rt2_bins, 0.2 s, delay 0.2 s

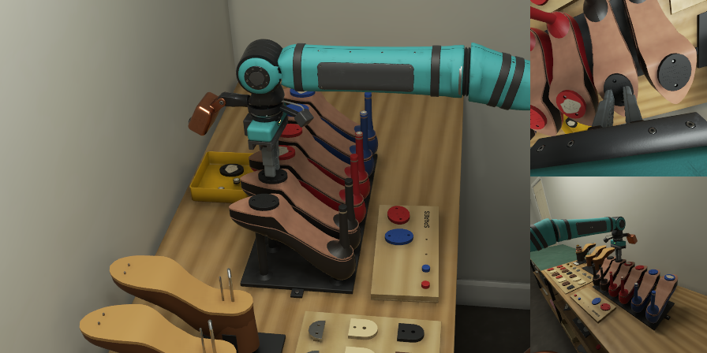R 765 88 217, 0 0 -100, -2 100 0, 16. Base. Camera 216 1468 1174, 32 -77 -55, -94 -33 -8

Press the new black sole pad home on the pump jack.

0 128 128 123 128 128 128 217 128 128 128
